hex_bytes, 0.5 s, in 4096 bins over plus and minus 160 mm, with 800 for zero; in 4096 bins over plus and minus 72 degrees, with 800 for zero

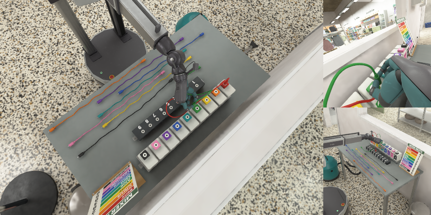R 171 767 231, 70 61 -38, -48 0 -88, 0, tips 19 36 104, 19 61 104, 7 32 69, -8 28 64, -17 31 56. Base. Camera 948, 2 96 27, 100 -2 0

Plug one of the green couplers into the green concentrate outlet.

8637D89157FD8147FCFF2800800800800800800800800800800800800800800800800800800
